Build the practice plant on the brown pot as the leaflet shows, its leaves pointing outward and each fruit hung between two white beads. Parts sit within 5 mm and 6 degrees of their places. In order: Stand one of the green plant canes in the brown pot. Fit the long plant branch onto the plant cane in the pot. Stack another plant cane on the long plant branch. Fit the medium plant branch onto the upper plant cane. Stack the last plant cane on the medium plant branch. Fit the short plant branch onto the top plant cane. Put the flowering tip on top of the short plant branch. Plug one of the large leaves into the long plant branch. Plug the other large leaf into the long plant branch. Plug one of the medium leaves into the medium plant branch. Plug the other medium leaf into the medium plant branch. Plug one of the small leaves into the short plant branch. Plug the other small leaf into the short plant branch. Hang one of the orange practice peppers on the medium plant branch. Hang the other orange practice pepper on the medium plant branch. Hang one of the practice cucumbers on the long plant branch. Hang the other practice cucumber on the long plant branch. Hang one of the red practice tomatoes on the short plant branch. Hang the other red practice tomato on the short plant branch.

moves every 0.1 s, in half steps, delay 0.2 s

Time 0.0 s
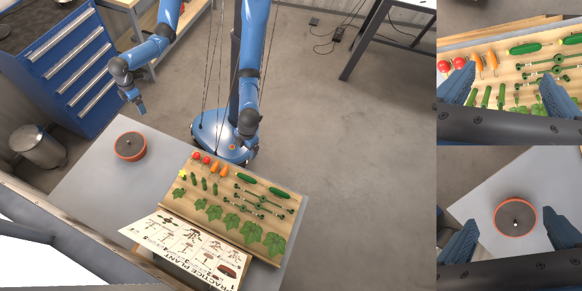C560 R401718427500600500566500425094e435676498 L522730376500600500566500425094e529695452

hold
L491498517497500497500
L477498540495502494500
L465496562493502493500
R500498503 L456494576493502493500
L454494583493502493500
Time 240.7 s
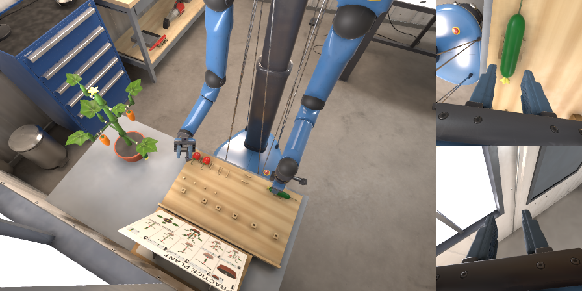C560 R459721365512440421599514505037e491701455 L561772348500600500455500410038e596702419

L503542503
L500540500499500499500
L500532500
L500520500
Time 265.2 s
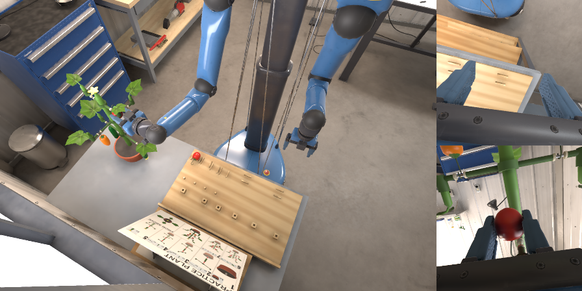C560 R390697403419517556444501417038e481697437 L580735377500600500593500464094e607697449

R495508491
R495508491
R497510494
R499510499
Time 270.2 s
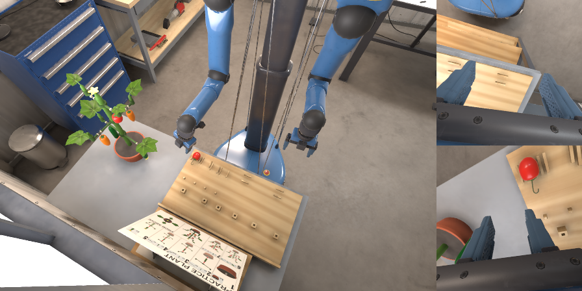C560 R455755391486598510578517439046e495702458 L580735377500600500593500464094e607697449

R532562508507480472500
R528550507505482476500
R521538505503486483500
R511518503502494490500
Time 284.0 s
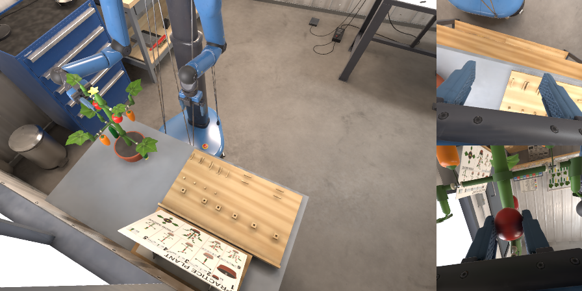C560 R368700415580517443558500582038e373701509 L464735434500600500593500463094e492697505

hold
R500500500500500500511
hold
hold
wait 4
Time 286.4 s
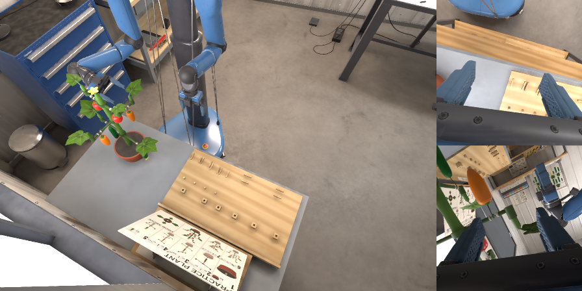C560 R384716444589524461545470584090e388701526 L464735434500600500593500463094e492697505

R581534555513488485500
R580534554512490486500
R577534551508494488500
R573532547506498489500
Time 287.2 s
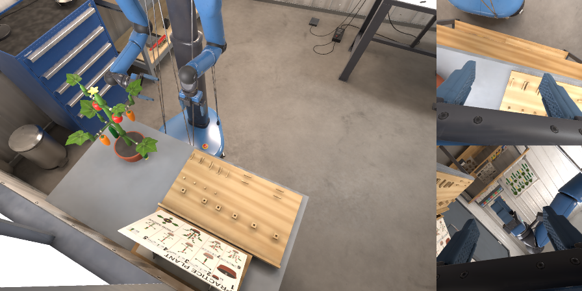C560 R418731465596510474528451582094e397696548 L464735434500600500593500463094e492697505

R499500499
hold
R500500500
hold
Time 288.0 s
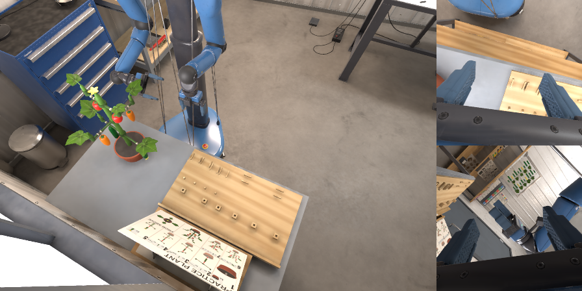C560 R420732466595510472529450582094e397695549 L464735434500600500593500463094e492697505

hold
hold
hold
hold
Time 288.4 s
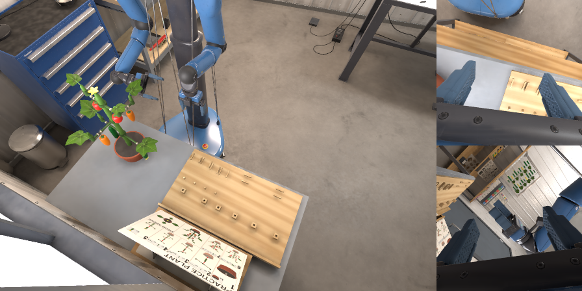C560 R420732466595510472529450582094e397695549 L464735434500600500593500463094e492697505

hold
hold
hold
hold
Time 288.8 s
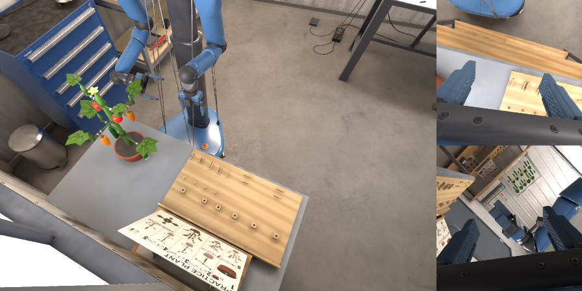C560 R420732466595510472529450582094e397695549 L464735434500600500593500463094e492697505

hold
hold
hold
hold
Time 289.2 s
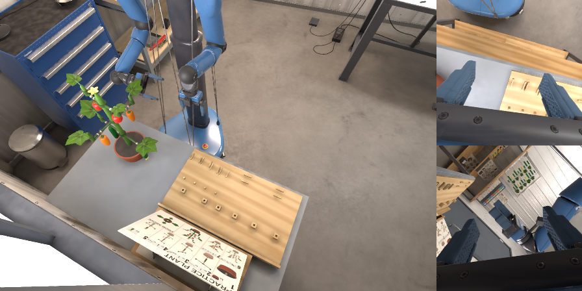C560 R420732466595510472529450582094e397695549 L464735434500600500593500463094e492697505

done
